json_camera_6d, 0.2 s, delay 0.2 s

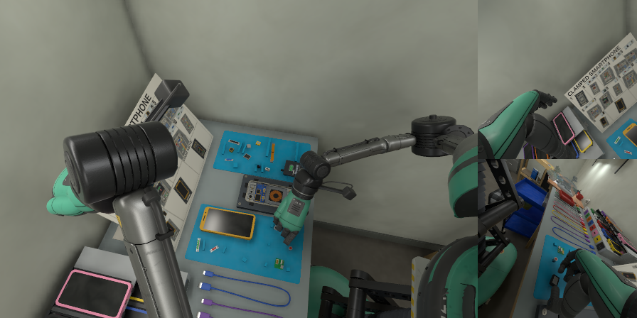R 151 205 762, 1 56 83, -49 72 -48, 15, tips 17 26 106, 17 68 108, 6 43 74, -10 40 66, -21 39 59. L -178 66 394, 1 55 83, 94 29 -20, 96, tips 15 12 123, 21 -106 124, 4 -106 125, -13 -107 122, -28 -104 102. Base. Camera 1617, -1 -55 -84
{"right": {"position": [0.151, 0.205, 0.762], "rotation": [0.871, 0.404, -0.281, -0.492, 0.724, -0.484], "gripper": 0.015, "thumb": [0.017, 0.026, 0.106], "index": [0.017, 0.068, 0.108], "middle": [0.006, 0.043, 0.074], "ring": [-0.010, 0.040, 0.066], "little": [-0.021, 0.039, 0.059]}, "left": {"position": [-0.178, 0.066, 0.394], "rotation": [0.353, -0.783, 0.512, 0.936, 0.288, -0.204], "gripper": 0.096, "thumb": [0.015, 0.012, 0.123], "index": [0.021, -0.106, 0.124], "middle": [0.004, -0.106, 0.125], "ring": [-0.013, -0.107, 0.122], "little": [-0.028, -0.104, 0.102]}, "base": [0.000, 0.000, 0.000]}

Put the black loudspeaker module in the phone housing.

{"right": {"position": [0.152, 0.209, 0.769], "rotation": [0.870, 0.405, -0.280, -0.493, 0.723, -0.484], "gripper": 0.008, "thumb": [0.017, 0.031, 0.106], "index": [0.018, 0.062, 0.108], "middle": [0.006, 0.044, 0.074], "ring": [-0.010, 0.041, 0.067], "little": [-0.021, 0.039, 0.059]}, "left": {"position": [-0.178, 0.066, 0.394], "rotation": [0.353, -0.783, 0.512, 0.936, 0.288, -0.203], "gripper": 0.096, "thumb": [0.015, 0.012, 0.123], "index": [0.021, -0.106, 0.124], "middle": [0.004, -0.106, 0.125], "ring": [-0.013, -0.107, 0.122], "little": [-0.028, -0.104, 0.102]}, "base": [0.000, 0.000, 0.000]}
